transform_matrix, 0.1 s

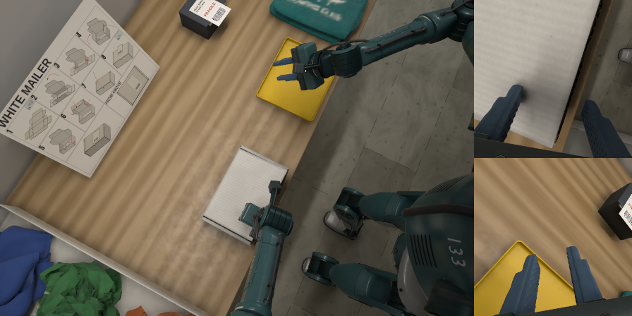R 535 -273 961, 71 5 -70, 62 -53 58, 30. L 412 126 896, 15 0 -99, -99 1 -15, 64. Base. Camera 424 206 1824, 12 -22 -97, -89 -45 -1
right matrix: 0.344 0.616 0.709 0.535 0.848 -0.528 0.047 -0.273 0.403 0.585 -0.704 0.961; gripper: 0.030
left matrix: -0.007 -0.988 0.151 0.412 -1.000 0.007 -0.004 0.126 0.003 -0.151 -0.988 0.896; gripper: 0.064
base: 0.000 0.000 0.000

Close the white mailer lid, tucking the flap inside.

right matrix: 0.259 0.606 0.752 0.587 0.916 -0.401 0.007 -0.311 0.306 0.687 -0.659 0.952
left matrix: -0.007 -0.998 0.066 0.411 -1.000 0.007 -0.008 0.126 0.007 -0.066 -0.998 0.881
base: 0.000 0.000 -0.001
